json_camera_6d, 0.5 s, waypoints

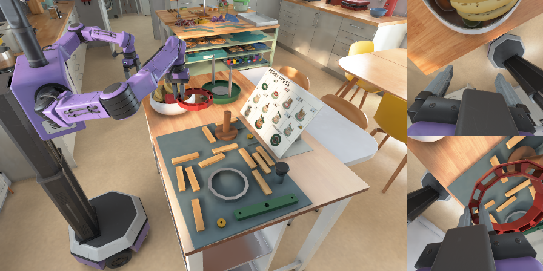R -107 -174 1016, 1 77 64, 100 4 -7, 19. L -403 -341 1348, 2 77 64, -33 61 -72, 94. Base. Camera 1674, -1 -77 -64
{"right": {"position": [-0.107, -0.174, 1.016], "rotation": [0.085, -0.640, 0.764, 0.996, 0.044, -0.075], "gripper": 0.019}, "left": {"position": [-0.403, -0.341, 1.348], "rotation": [0.943, 0.203, -0.264, -0.333, 0.610, -0.720], "gripper": 0.094}, "base": [0.000, 0.000, 0.000]}

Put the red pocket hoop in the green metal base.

{"right": {"position": [-0.101, -0.175, 1.023], "rotation": [0.085, -0.636, 0.767, 0.996, 0.044, -0.074], "gripper": 0.000}, "left": {"position": [-0.398, -0.341, 1.354], "rotation": [0.943, 0.206, -0.261, -0.332, 0.604, -0.724], "gripper": 0.094}, "base": [0.114, 0.006, 0.116]}
